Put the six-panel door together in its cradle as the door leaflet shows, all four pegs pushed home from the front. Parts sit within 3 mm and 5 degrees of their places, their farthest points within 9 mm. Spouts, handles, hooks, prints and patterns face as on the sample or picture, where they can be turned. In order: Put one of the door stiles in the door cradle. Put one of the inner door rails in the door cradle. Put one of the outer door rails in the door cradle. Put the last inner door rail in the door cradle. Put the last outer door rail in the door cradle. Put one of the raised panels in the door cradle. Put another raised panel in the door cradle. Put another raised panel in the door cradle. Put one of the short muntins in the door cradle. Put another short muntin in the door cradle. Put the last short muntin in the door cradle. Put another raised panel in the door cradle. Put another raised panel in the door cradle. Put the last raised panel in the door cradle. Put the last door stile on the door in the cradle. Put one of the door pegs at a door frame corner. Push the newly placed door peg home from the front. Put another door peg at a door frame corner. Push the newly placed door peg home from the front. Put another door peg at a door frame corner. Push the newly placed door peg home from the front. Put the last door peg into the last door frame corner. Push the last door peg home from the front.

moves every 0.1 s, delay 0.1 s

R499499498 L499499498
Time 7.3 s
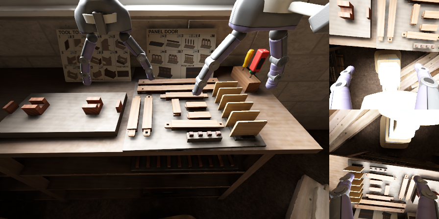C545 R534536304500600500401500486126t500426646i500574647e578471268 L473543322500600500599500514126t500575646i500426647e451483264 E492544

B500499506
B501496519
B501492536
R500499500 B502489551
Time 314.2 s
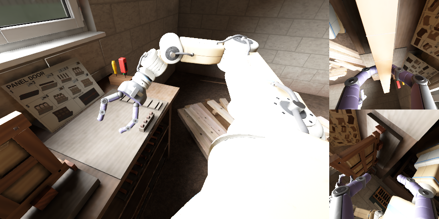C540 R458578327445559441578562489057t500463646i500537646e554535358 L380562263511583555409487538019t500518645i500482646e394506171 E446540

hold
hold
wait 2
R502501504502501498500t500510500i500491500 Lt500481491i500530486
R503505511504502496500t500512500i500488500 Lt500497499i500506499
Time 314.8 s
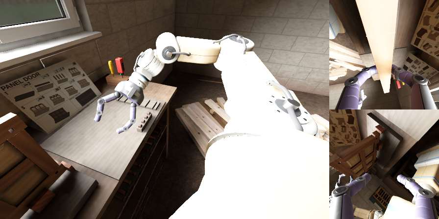C540 R457578327446559441578561490057t500463646i500537646e553535358 L380562261510583555408487537019t500518645i500482646e394506170 E446540

R506511521507505493500t500511500i500488500 Lt500502500i500499500
R508516532511507489500t500505499i500493499 L500499499t500503500i500496500
R510520541514509486500t500515495i500479493 Lt500507500i500491500
R512524546516510484500t500506498i500493498 L501498499t500516501i500484500
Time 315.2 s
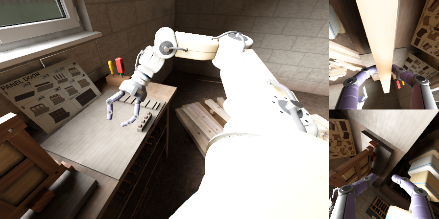C540 R460585339450573453585552490031t500476646i500524646e551533359 L380562261510583555408486537026t500521645i500479646e394506170 E446540

R513526548517510483500t500512496i500484495 L501493495t500512501i500487500
R513526550517511482500t500493503i500509504 L500487491i500493500
R512526550517511482500 L501480485
R512526549518511483500e467491498 L504475481
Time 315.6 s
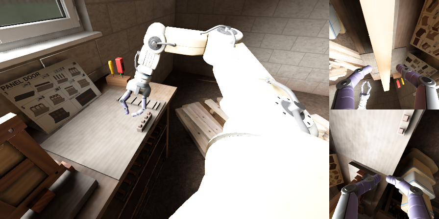C540 R466597361465591479594532486016t500482644i500515644e543530359 L380558259510583555408486537052t500534646i500466646e395505168 E446540

R512527550518511483500e463490496 L517476481
R512527551518511483500e457494494 L531480483
R511526550518510483500 L541482489500500499500
R511526547517510484500 L543483499501500498500
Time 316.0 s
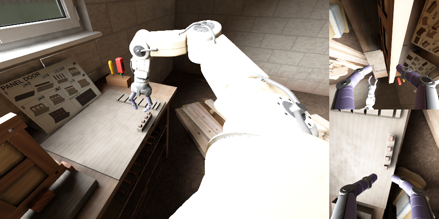C540 R472609384488599506596513476029t500477646i500523647e529526358 L389549252509583555408486537052t500534646i500466646e398501161 E446540

R509525540515509486500 L529489521504501497500
R507524530512506490500 L512496543506501497500
R503520516507503494500 L499501555506501496500
R501515506 L495503558507501496500e495504546
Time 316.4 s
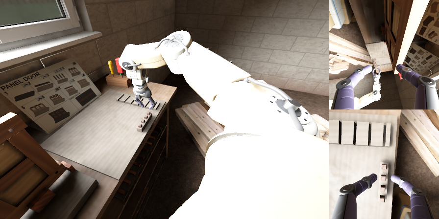C540 R476620400508597524594500467029t500477646i500523647e512533353 L399545265513579560408487537052t500534646i500466646e398500165 E446540

R501507500 L494504556507500497500
L494504553507500497500
L494507542506500498500
L495510531505500498500
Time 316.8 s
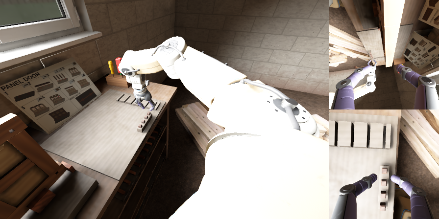C540 R476624401509596525594500467029t500477646i500523647e509536352 L396548289518573566408489537052t500534646i500466646e397503184 E446540

L497512516
L499512505502499500500
L500507499
hold
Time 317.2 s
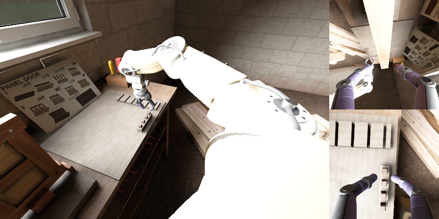C540 R476624401509596526594500467029t500477646i500523647e509536352 L395553296519571568407489536052t500534646i500466646e397508191 E446540

hold
hold
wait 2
R501498497 L500499497
hold
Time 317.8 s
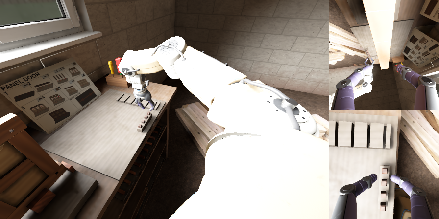C540 R476624401509596525594500467029t500477646i500523647e509536352 L395553296518570569407489536052t500534646i500466646e396508191 E446540

hold
hold
R503503499501501501500 L501502501t500488500i500512500
R504510500 L503507505
R504516502 L505513512t500488500i500512500
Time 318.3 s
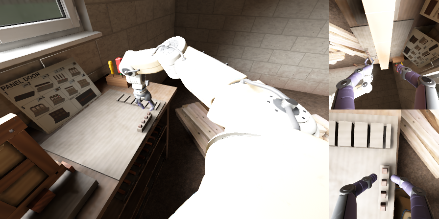C540 R476625401509596526594500466029t500477646i500523647e510536353 L395554296518570569407489536048t500532646i500468647e396508192 E446540

R503519503 L505516515501500499500t500499500i500501500
R503516503 L504513512t500491497i500513496
R502511501500500501500 L503508507t500495500i500505500
R501504499 L503503502t500497501i500500501
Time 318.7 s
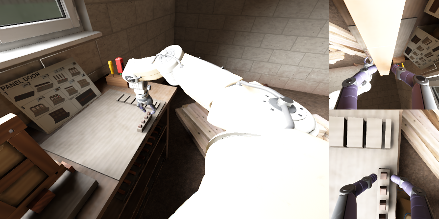C540 R477632403509596526594501466029t500477646i500523647e508542352 L396560301519570569407490536029t500522646i500477646e396512197 E446540

Lt500493498i500513496
Lt500480490i500531484
Lt500473485i500541476
Lt500475487i500537479
